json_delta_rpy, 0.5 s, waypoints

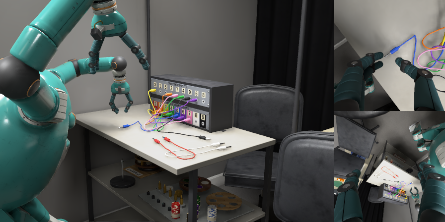R 280 -403 392, 25 25 -94, -83 55 -7, 126, tips 0 -75 146, 12 74 147, -12 74 147. L 426 341 97, 5 18 -98, 96 -26 0, 27, tips 0 22 146, 12 -21 147, -12 -22 147. Base. Camera 102 -1335 490, 31 92 -23, 95 -32 0

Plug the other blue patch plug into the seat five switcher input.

{"right": {"position": {"x": -0.1, "y": 0.2, "z": 0.1}}, "left": {"position": {"x": 8.0, "y": -3.1, "z": -48.8}, "rotation": {"roll": 2.3, "pitch": -0.5, "yaw": -16.5}, "thumb": {"thumb_x": 0.0, "thumb_y": -0.5, "thumb_z": -0.2}, "index": {"index_x": 0.0, "index_y": 0.9, "index_z": -0.5}, "middle": {"middle_x": 0.0, "middle_y": 0.1, "middle_z": 0.1}}, "base": {"forward": 0.2, "left": 0.0, "turn_left": 0.0}}
